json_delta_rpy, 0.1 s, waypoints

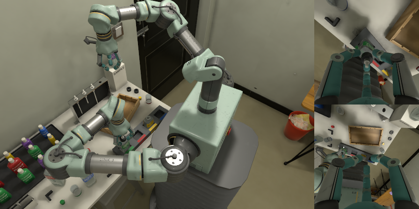R 502 -57 1271, 0 0 -100, -30 -95 0, 24, tips 0 -20 146, 17 10 146, -17 10 147. L 358 116 1012, 0 0 -100, 92 -39 0, 34, tips 0 25 147, 22 -13 147, -22 -12 147. Base. Camera -90 533 1958, 33 -55 -77, -87 -50 -2

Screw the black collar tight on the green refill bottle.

{"right": {"position": {"x": -0.3, "y": -0.2, "z": 0.1}, "rotation": {"roll": -0.4, "pitch": 0.9, "yaw": 0.0}, "thumb": {"thumb_x": 0.0, "thumb_y": 0.0, "thumb_z": 0.3}, "index": {"index_x": -0.2, "index_y": -0.2, "index_z": 0.0}, "middle": {"middle_x": 0.1, "middle_y": -0.1, "middle_z": 0.1}}, "left": {"position": {"x": 0.4, "y": -0.4, "z": 0.1}, "rotation": {"roll": 0.0, "pitch": 0.1, "yaw": -5.5}, "grip": 0.07, "thumb": {"thumb_x": 0.0, "thumb_y": -6.9, "thumb_z": 0.0}, "index": {"index_x": -6.6, "index_y": 4.1, "index_z": 0.1}, "middle": {"middle_x": 6.4, "middle_y": 3.2, "middle_z": 0.1}}, "base": {"forward": 0.1, "left": 0.0, "turn_left": 0.0}}
